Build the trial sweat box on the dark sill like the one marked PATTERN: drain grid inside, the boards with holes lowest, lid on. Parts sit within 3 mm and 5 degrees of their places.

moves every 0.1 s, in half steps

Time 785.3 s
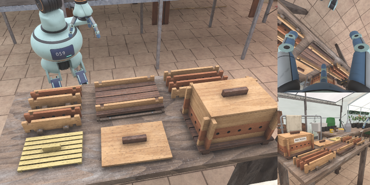C540 R429626523500600499589500546142t500418647i571541647m429541647e375517573

hold
B503502500
B511506500
B521512500
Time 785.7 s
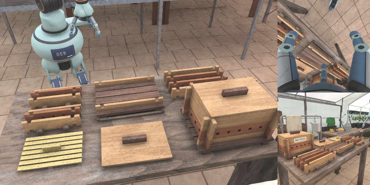C540 R430626523500600499589500546142t500418647i571541647m429541647e377517572

B531518500
B541524500
B547527500
B551530500
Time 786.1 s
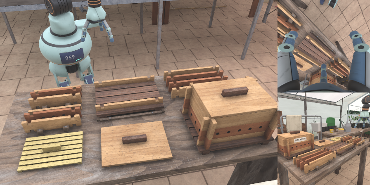C540 R450626510500600499589500546142t500418647i571541647m429541647e393517562

B554532500
B555532500
B554531500
B550528500
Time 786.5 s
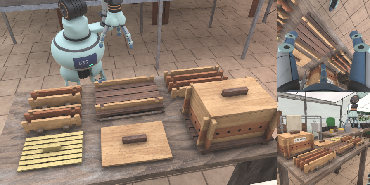C540 R474626495500600499589501546142t500418647i571541647m429541647e417517547

B544525500
B537522500
B528517500
B519511500
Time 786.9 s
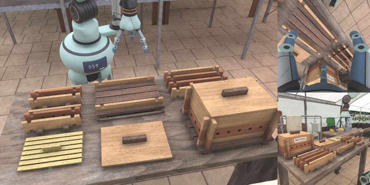C540 R489626485500600499589501546142t500418647i571541647m429541647e433517536

B508505500
hold
hold
hold
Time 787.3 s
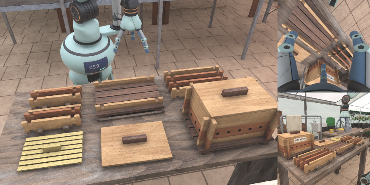C540 R489626485500600499589500546142t500418647i571541647m429541647e435517535

hold
hold
hold
hold
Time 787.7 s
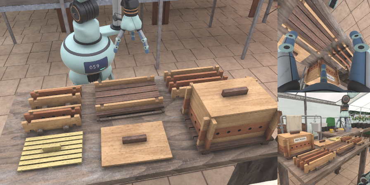C540 R489626485500600499589500546142t500418647i571541647m429541647e435517535

R486508482500508500500t500509500i492495500m508495500
R471518461500518500500t500512500i490494500m510494500
R459524447500526500500t500511500i491495500m509495500
R451528439500530500500t500508499i491495499m509495499
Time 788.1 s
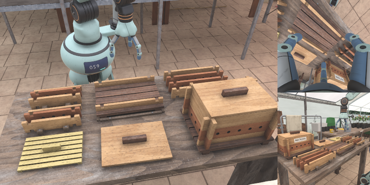C540 R483630476500600500594500533123t500431647i560535647m440535647e437518532

R448530434500534500500t500506500i491495500m509495500
R447530431499536502500t500505500i491495500m509495500
R448530432498536501500t500506500i490494500m510494500
R448530434498536501500t500507500i490494500m510494500
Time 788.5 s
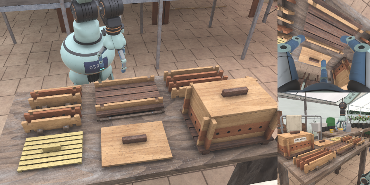C540 R471637461500600500600500506100t500438647i549528647m451528647e439520524

R450528434498536499500t500508500i490494500m510494500
R452528435500536500500t500508500i490494500m510494500
R449530436499536502500t500508500i490494500m510494500
R451530437499536502500t500508500i495497500m505497500
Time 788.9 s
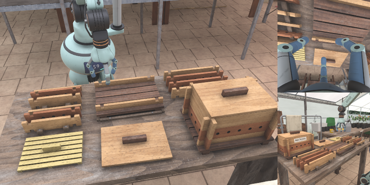C540 R459643447500600500598500479075t500448647i537521647m463521647e440525512

R453526439498536501500t500508500i495498500m505498500
R451528439498536501500t500511500i497498500m503498500
R451528437498536499500t500503500i495497499m505497499
R453528437500536500500t500514497i480488493m520488493
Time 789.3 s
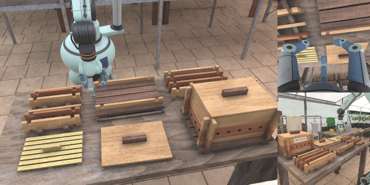C540 R450649435500600500590500456064t500457647i533519647m467519647e438531501

R451528439500536500500t500504499i495497499m505497499
R453528439498536501500t500516496i485492495m515492495
R451528437498536501500t500498501i510506503m490506503
R451528437500536500500
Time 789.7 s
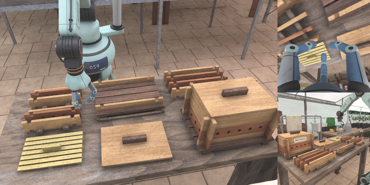C540 R438656419500600500572500430044t500467645i524514645m476514645e434539490

R451528437500536500500
R450530434499536502500
R448530434498536501500
R448530434498536499500
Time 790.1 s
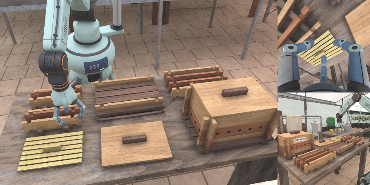C540 R426662405500600500550500413059t500462646i532519646m468519646e429550479

R447532431498536499500
R445532429498536499500
R447532429500534500500
R453530437499530502500
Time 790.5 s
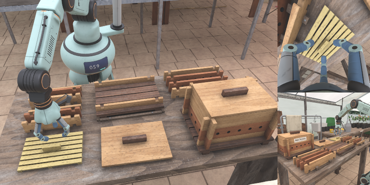C540 R415669390500600501525501403059t500462646i532519646m468519646e423566468

R465536455498522501500
R480536476498512499500
R493524490
R499508496
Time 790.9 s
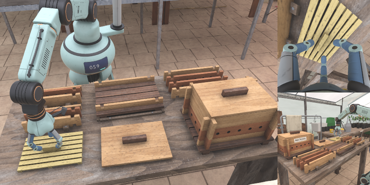C540 R411675385500600501517500401059t500462646i532519646m468519646e419577463

hold
hold
hold
R497524503499500502500t500511500i490494500m510494500
R496548505498500501500
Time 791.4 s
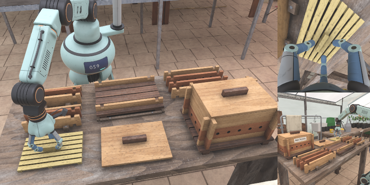C540 R410677385500600500517500401055t500465646i531518647m469518647e419578463

R496548505t500511500i490494500m510494500
R499530502t500511500i489494500m511494500
R499516502t500511500i490494500m510494500
Rt500511500i489494500m511494500
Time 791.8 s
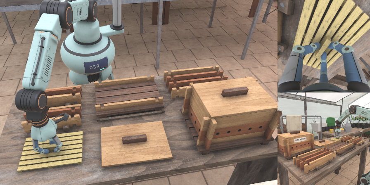C540 R410685385500600499517499401021t500481646i516510647m484510647e419581462

Rt500502499i496498498m504498498
Rt500504497i494495495m506495495
Rt500509495i491492493m509492493
Rt500511495
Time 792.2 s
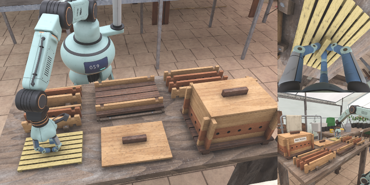C540 R410685385500600499517499401013t500482646i510507644m490507644e419581462

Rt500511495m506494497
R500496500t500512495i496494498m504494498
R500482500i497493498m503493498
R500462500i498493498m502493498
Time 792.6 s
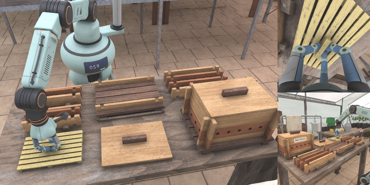C540 R410683385500600499517499401011t500482646i509507644m491507644e419580462

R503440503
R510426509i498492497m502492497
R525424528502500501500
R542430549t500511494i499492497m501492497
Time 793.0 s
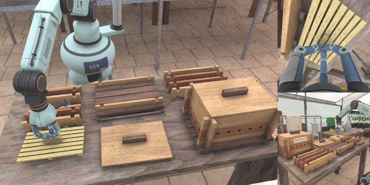C540 R413668388499600499517499401006t500486645i508505643m492505643e421568467

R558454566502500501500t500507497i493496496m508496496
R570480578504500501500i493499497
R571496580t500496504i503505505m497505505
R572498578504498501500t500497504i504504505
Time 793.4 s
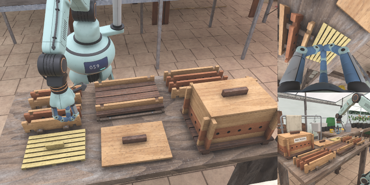C540 R429662406499600500517501401003t500489645i508504644m492504645e429552477

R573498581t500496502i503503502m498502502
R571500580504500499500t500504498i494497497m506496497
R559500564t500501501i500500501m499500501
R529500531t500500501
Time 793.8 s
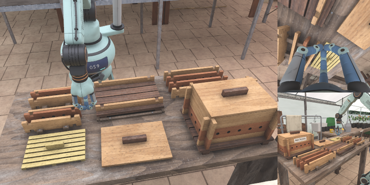C540 R442662421498600502517502402002t500489645i507504645m493503645e436543485

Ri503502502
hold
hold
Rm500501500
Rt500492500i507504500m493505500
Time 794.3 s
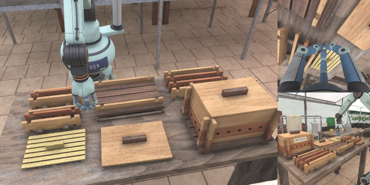C540 R443662422499600503517503402008t500488646i510506647m490505647e437543486

R500498500t500480500i518510500m482511500
R497498495t500476500i521512500m478512500
R484504481
R468512466498500499500
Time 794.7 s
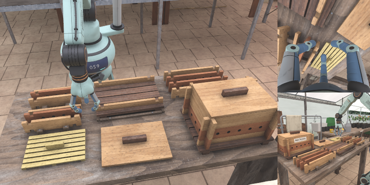C540 R441662420499600503517503402052t500465646i529517647m471517647e436544485

R455516452
R450518442
R445520437498500499500i501501500m500501500
R440522433496500501500
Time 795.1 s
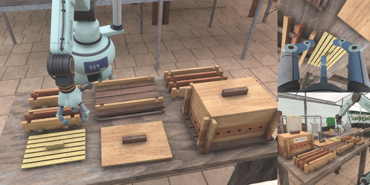C540 R431666408499600502517502402059t500462646i532519647m467519647e431552477

R436522430
R440522433496498499500
R444520439
R454522450
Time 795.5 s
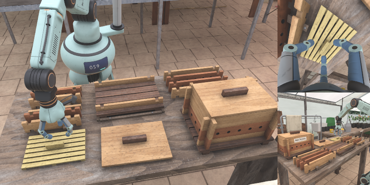C540 R417671393500600500518500402060t500462646i533519647m467519647e423565469

R470528467498500501500
R483530481
R494518492
hold
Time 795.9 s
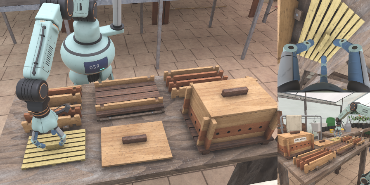C540 R412676388499600500518500402060t500462646i533519647m467519647e421573465

R500500500
hold
hold
R500522500t500502500i498499500m502498500
R500542500t500511500i489494500m511493500
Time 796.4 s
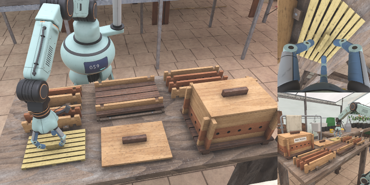C540 R412678388499600499518499402059t500463646i533519647m468519647e421574465

R500540500501502498500t500511500
R500528500t500512500i489494500m511494500
R499516502500500500500t500512500i489493499m512493499
R500504500t500512500i489493499m511494499
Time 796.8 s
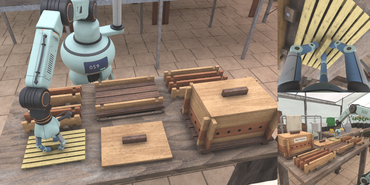C540 R412685388500600500518500402029t500477647i520512647m481511647e420578463

Rt500509500i493495500m505497500
Rt500502498i496498498m505497497
Rt500506496i493495495m508494495
Rt500509494i489492492m512491492
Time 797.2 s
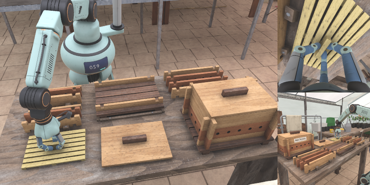C540 R412685388500600500518500402016t500482646i513508645m488508645e420578463

Rt500510495i492493495m509493495
Rt500511495i495494497m506493497
Rt500512495i498494499m502493498
Ri498493498
Rm501492498
hold
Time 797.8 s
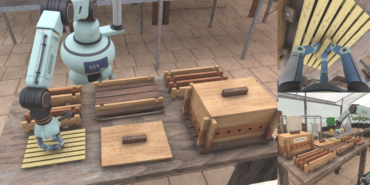C540 R412685388500600500518500402010t500482646i509507644m492507644e420578463

R500496500t500511495i499492498
R500482500
R500462500m501491498
R500440500t500511495i494495496m506494495
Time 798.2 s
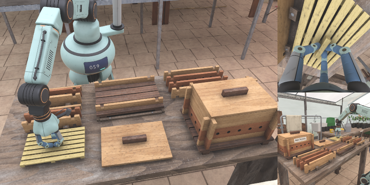C540 R412679388500600500518500402010t500481646i509506644m492506644e421575464

R503426505
R517418519
R535426539502500501500
R554450559
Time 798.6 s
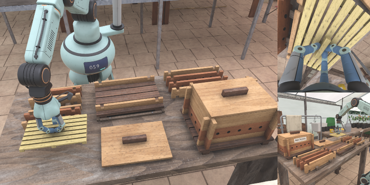C540 R416664393500600500518500402009t500482646i507507643m494507643e423562470

R567484573
R571496580504500501500
R571498580i496494497m504494497
R571498580504500499500
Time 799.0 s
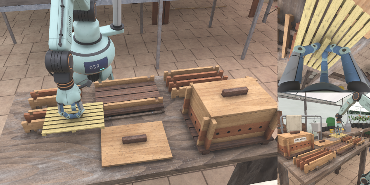C540 R434662411499600501518501402009t500482646i507507643m494507643e431549480

R573498581504500499500
R571498580504500501500
R571500580
R572500578504500499500
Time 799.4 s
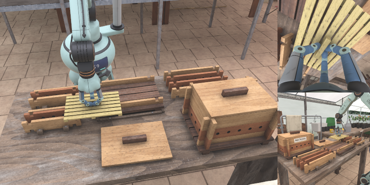C540 R448662427498600502518502402009t500482646i507507643m493507643e439540489

R571498580m503493497
R570498578
R570498578504500501500
R571498580m505494496
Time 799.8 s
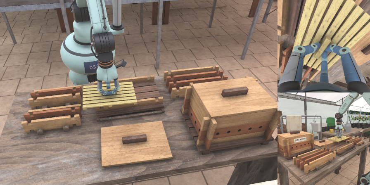C540 R463662445498600504518504402009t500482646i507507643m493507643e445535497

R572498578504500499500
R568498575
R560502569
R544514550502498499500
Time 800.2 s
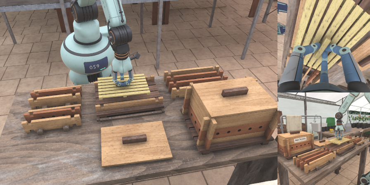C540 R480663463498600506518506402009t500482646i507507643m494507643e451532505

R527524530
R511518511502500501500
R503506503
hold
hold
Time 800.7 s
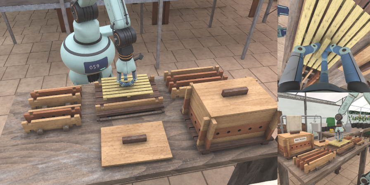C540 R482666465498600507518507402009t500482646i507507643m494507643e454533504

hold
hold
hold
R502506499501502498500
R505514495501502496500
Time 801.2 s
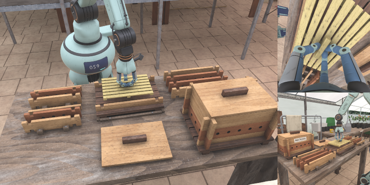C540 R482666465499600507518507402009t500482646i507507643m494507643e454534504

R503524497501500496500
R501532498
R500534500
R500530500
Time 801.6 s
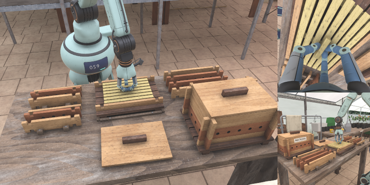C540 R483673465500600507518507402009t500482646i507507643m494507643e456537500

R500524500
R500516500
R500508500
hold
hold
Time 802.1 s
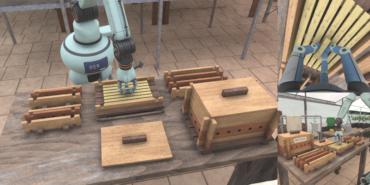C540 R483677465500600507518507402009t500482646i507507643m494507643e458540497

hold
Ri495495496m504494497
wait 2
Rt500505498i498497499m502497499
R500496500t500499500i500500501m501500500
R498476499t500498500i502501500m498501500
R492458498t500496500i504502500m496502500
R467462485t500490499i511505501m487506501
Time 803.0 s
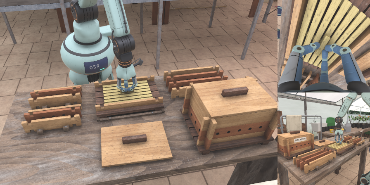C540 R483673464500600507518507402012t500479647i508508643m493508643e456537500

R435478472498500499500t500482500i521510503m478511503
R418490460t500486500i520509503m480509503
R412496459498500501500i514507502m486506502
R408498458i507503501m493503501
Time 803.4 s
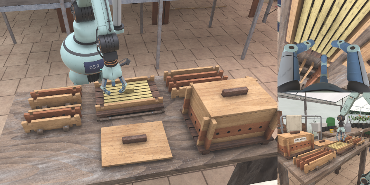C540 R465669457501600506518506402054t500462647i529517646m471518646e447534499

R408498458496500501500m496501500
R408498456i502501500
R408498456498500501500
R408498458498500501500
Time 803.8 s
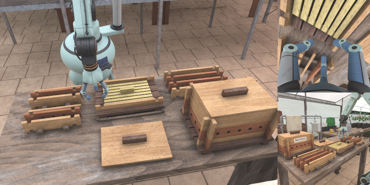C540 R445668447501600504518504402059t500462647i532519647m467519646e438535495

R406498457495500503500
R406498457
R408498458498500501500
R410498458498500501500
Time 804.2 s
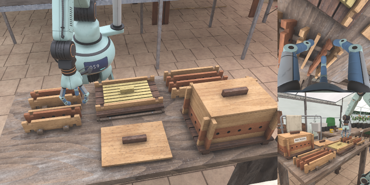C540 R424668438500600502518502402060t500462647i533519647m467519646e429537491

R408498456496500501500
R416498460
R425500465498500501500
R445514474498500501500
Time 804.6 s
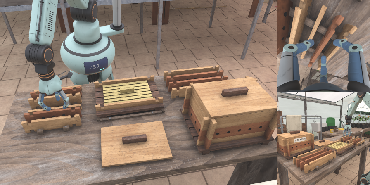C540 R405667429500600500518500402060t500462647i533519647m467519646e419541487

R467524485
R485518494
hold
hold
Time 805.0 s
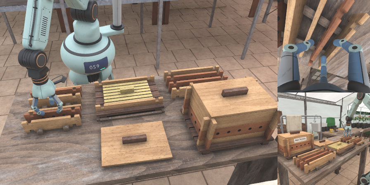C540 R401671427500600500518500402060t500462647i533519647m467519646e417544484

hold
hold
R500520500t500512500i490494500m510494500
R500538500499498502500
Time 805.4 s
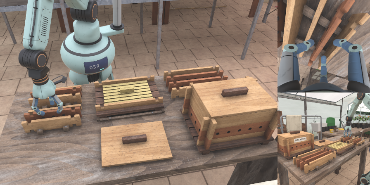C540 R401672427500600499518499402055t500465647i531518647m469518646e417545483

R500536500t500512500i489494500m510494500
R502526501t500512500i489494500m510494500
Rt500512500i489494500m510494500
R500504500t500503500i495497500m505497500
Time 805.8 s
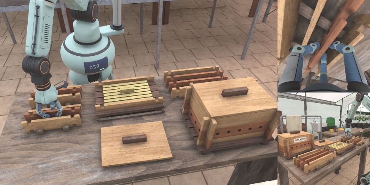C540 R401678427499600499519499402024t500481647i517510647m482510647e417548480

Rt500504498i494496497m506497498
Rt500507496i493495495m507496496
hold
Rt500508497i496496498m504496498
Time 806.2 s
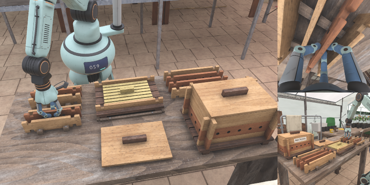C540 R401678427499600499519499402016t500482646i512509645m487509645e416548480

Ri498496499m501496499
R500496500m501495499
R500482500i499495499
R500464500
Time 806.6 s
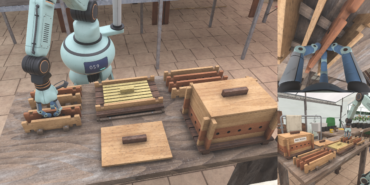C540 R401678427499600499519499402015t500483646i512509645m488508645e417547481

R504446501500498500500
R509436505500494500500
R523446515500482500500t500507497i500495499m500495499
R537464525502470501500
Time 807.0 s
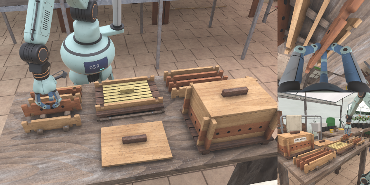C540 R403665428499600499526499403015t500483646i512508645m487508645e419540488

R542480528502464501500
R542492528502464501500
R542496528502464501500
R541494526500466500500
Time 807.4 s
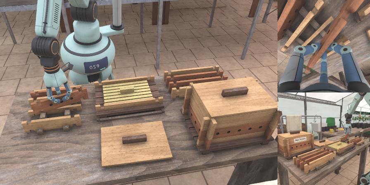C540 R413662435498600500551500414015t500482646i512508645m487508645e424535493

R539494525500464500500
R539496525502464501500
R538496527502464501500
R539494525502466501500
